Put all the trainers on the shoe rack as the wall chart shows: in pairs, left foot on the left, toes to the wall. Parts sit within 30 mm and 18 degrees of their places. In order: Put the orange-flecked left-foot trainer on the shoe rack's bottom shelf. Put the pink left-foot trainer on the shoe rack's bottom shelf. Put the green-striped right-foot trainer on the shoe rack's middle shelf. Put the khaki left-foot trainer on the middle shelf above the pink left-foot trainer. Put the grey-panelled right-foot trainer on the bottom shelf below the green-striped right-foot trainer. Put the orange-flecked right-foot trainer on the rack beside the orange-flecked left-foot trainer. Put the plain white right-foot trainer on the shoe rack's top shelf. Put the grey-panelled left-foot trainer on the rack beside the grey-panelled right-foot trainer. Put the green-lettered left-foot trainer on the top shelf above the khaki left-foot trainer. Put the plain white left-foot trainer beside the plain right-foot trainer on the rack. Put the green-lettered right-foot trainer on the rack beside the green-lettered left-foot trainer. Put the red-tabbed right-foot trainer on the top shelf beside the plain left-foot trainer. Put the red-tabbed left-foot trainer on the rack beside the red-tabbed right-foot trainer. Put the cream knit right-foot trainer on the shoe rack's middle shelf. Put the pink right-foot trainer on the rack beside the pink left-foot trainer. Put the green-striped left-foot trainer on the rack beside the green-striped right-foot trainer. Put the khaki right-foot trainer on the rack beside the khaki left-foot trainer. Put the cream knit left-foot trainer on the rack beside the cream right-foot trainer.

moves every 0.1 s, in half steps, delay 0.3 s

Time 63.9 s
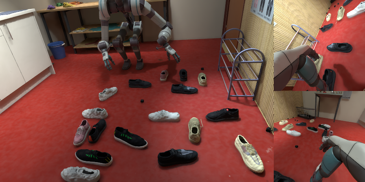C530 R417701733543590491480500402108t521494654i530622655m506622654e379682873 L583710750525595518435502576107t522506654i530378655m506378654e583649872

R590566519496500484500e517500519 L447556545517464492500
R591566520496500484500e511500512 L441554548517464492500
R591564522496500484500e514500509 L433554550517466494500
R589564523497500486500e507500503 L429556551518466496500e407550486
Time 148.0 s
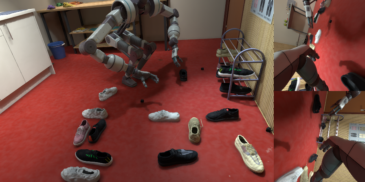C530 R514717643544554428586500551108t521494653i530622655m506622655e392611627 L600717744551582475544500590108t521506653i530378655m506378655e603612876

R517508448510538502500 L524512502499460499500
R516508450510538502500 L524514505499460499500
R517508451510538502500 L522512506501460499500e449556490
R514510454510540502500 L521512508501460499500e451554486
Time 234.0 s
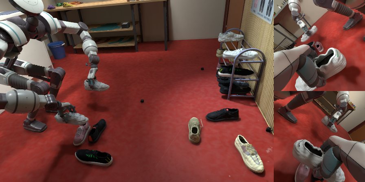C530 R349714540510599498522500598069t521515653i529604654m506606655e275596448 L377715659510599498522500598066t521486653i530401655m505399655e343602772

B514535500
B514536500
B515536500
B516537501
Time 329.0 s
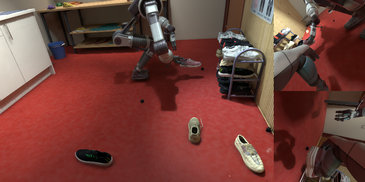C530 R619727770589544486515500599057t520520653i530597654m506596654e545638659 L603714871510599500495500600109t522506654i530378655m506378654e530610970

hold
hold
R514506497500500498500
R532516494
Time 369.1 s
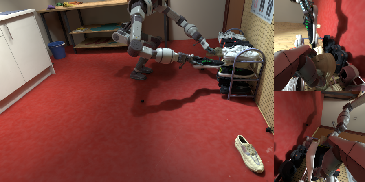C530 R643697688590542485518497598063t521516653i530601655m506598654e487632654 L695698754580559489514499599061t522485653i530402655m506406654e634636893

R599500480 L556514488
R598500481 L553520489499500503500t500480497i499513498m500507498e524484468
R589498482 L541528493502500504500t500493500i500505500m500502500e521488470
R581496482 L529530495t500501500i500499500m500499500e512498474
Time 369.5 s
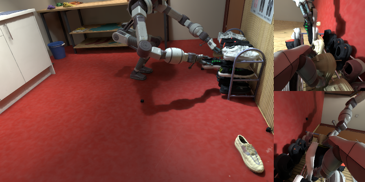C530 R664698684590542485518497598063t521516653i530601655m506598654e507636656 L712699750579560489515500599061t522485653i530402655m506406654e640633885

R571498485501500502500 L516528496
R564500489 L513520498500500500500m500499500
R553508489501502502500 L504512498t500499500i499500500m500499500
R543522492499502503500t500520497i500487499m500493498 L502504499t499501500i500498500m500497500
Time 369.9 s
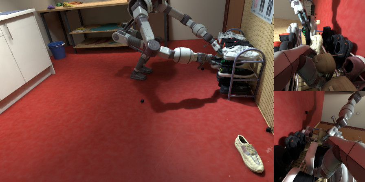C530 R684698680590542485518497598063t521516653i530601655m506598654e526638660 L720705748578562489515499599064t522487653i530401655m506405655e644631879

R532534493499502503500t500507500i500495500m500498500 Lt499504500i500494500m500491500
R522542496501500502500t501499500i500501500m500499500 Lt499507500i500491500m500485500
R513534496m500501500 Lt499508500i500492500m500489500
R508524498t501500500i500501500 Lt500507500i500496500
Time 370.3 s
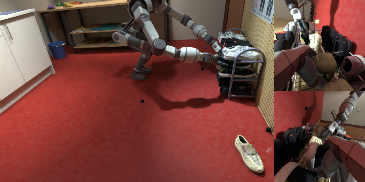C530 R696700677589544485519496598063t520516653i530601655m506598654e539639665 L722708748578562489515499599069t522490653i530398655m506403654e644632877

R505514497m500501500 Lt500504499i500500499
Rt500498500i500503500m500503500 Lt500501499i500501500
R500506500t501494500i499507500m500507500
R500506500t501490500i499511500m500512500 Lt500498500
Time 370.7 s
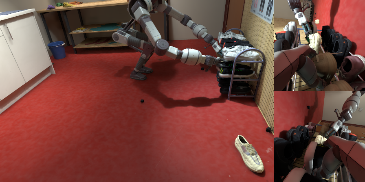C530 R699707676588545485518496598067t521514653i531603655m506600654e544642670 L722708748578562489515499599088t521497654i530389655m506390654e644632877

Rt501488500
Ri500503500m500508500 Lt500498501
Rt501494499i500498500 Lt500497500
Ri500497500m500501500
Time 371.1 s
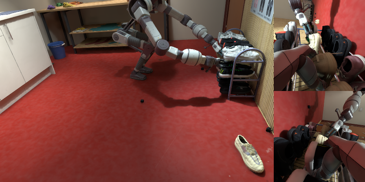C530 R700708676588545485519496598079t521509653i530611655m506607654e545642671 L722708748578562489515499599088t521498653i530390655m506390654e644632877

Rm500499500 Lt500498500
Rt501500500m500498500
Rt500501500
Rt500503501
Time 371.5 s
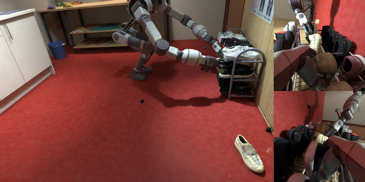C530 R700708676588545485519496598092t522500653i530613655m506614654e545642671 L722708748578562489515499599085t521495653i530390655m506390654e644632877

R498500501t499504501
hold
R498496501t499500500i500502500m500502500 L498498501t500502500i500498500m500498500
R498490501 L495494503
R494476501 L487482506m500499500
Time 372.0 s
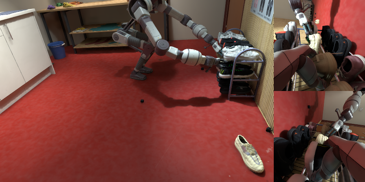C530 R700708676588545485519496598089t522503653i530612655m506612654e545642671 L722708748578562489515499599084t521494653i530390655m506390654e644632877

R488456504 L475466508
R481440503t500498500i500502500m500502500 L464454509
R474436506 L458446510
R455444509 L449446510t500503500i500498500m500498500
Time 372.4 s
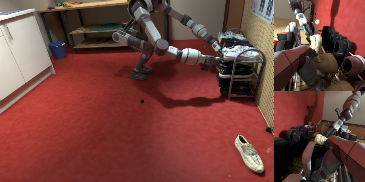C530 R698704677588545485519496598091t521502653i530614655m506614654e542640667 L719704749578562489515499599087t521496653i530388655m506388654e644631880

R433460513 L439452512
R412474517 L423466516t500502500
R397488522 L410478520
R391496523500500500500t500496500i500504500m500504500 L401488525t500504500i500496500m500496500e467512546
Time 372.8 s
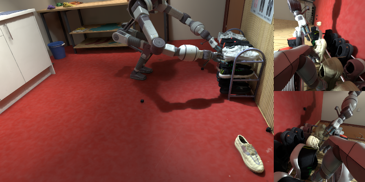C530 R691693678588545484519496598094t521501653i530615655m505615654e535634660 L710695751577562489515499599090t521497653i530387655m506387654e643628886

R392504525499502503500t500493500i500507500m500507500 L396496529500502500500t500507500i500493500m500493500e466510548
R393512527500504504500 L400506541500504500500t500507500i500493500m500492500e463506556
R393522528501506506500 L410518558501506502500
R394528530502506508500 L419526571501508502500
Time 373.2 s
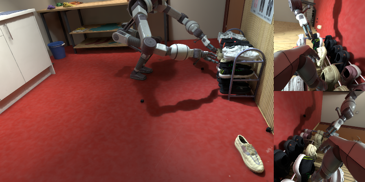C530 R669691683588545484520497598099t521498653i530618655m505618655e515629651 L691690755577562489515499599096t521500653i530384655m506384655e638630895

R394528530502506508500 L424530576499510503500
R394528530502506508500 L424534580499512503500
R394528530502508508500 L425534582501512502500e452468575
R396526529502508508500 L425532582501510502500e452466571
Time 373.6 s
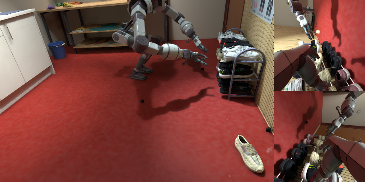C530 R646695689584550480525497597108t521493653i530622655m505622654e498622646 L672694768576563485520500598108t521506653i530378655m506378655e629629909

R394528530502508508500 L426532579501510502500
R394526530502508508500 L426534579501512502500
R394526530502508508500 L426534581501512502500
R394526530502506508500 L426532581501510502500
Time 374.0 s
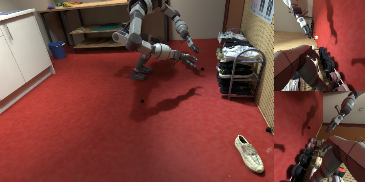C530 R621702696579556475531498595108t521493653i530622655m505622654e481614644 L653701787573565478529500596108t521506653i530378655m506378654e616622929

R394528530502506508500e444478508 L425532582501510502500e451460554
R394526530502508508500 L426532581503510501500e462454546
R395526532502508508500 L427532579503510501500e476450537
R394526530502508508500 L432528570501510502500e479456530
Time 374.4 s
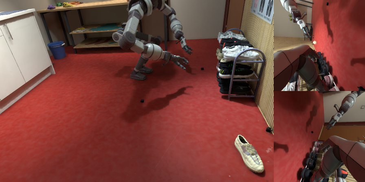C530 R601706701575560472536499593108t521493653i530622655m505622654e471611645 L639707801570566473536501593108t521506653i530378655m506378654e607616939

R398524528502508508500 L446522558500508500500e478466527
R414520525501506506500 L466516539500506500500
R436516519502504504500 L485508519
R463510512501504502500
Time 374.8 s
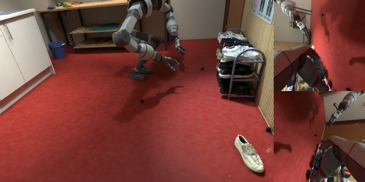C530 R576712708569565468542500591108t521493653i530622655m505622654e459604647 L623713818567567468543500590108t521506653i530378655m506378654e599605948

R485506505501502502500
L500500500
hold
hold
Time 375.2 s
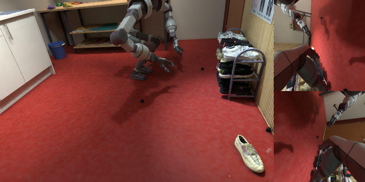C530 R567714711567566467545500589108t521493653i530622655m505622654e455602648 L621714821567567467544500590108t521506653i530378655m506378654e597604949

B501500498
B503500493
B508500485
B513500477
B517501468
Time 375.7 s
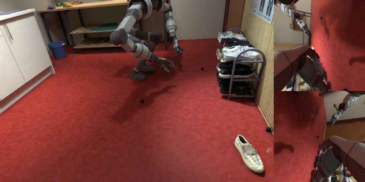C530 R566715711567567467545500590108t521493653i530622655m505622654e455602648 L621714821567567467544500590108t521506653i530378655m506378654e598604949

B521501461
B525500454
B529500447
B532500440
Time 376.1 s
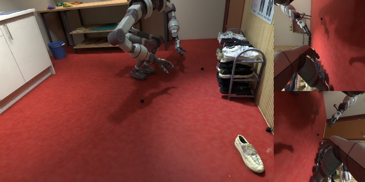C530 R564715704564567463550500587108t521493653i530622655m505622654e449602648 L625714810565567463550500587108t521506653i530378655m506378654e610604940

B535500435
B538500430
B540499425
R500500500 B542499421
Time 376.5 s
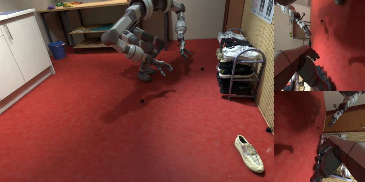C530 R556715689558567454563500578108t521493653i530622655m505622654e434602651 L633714784558567453562500578108t521506653i530378655m506378654e638604915

L500500500 B544499419
B545499417
B546499415
B546499414
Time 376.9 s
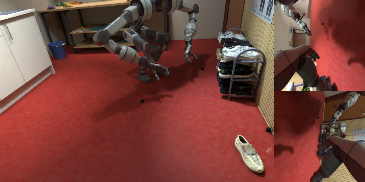C530 R541715669547567442578500563108t521493653i530622655m505622654e414602658 L637714746547567442578500563108t521506653i530378655m506378654e670604872

B546499414
B545499415
B545499416
B543499419
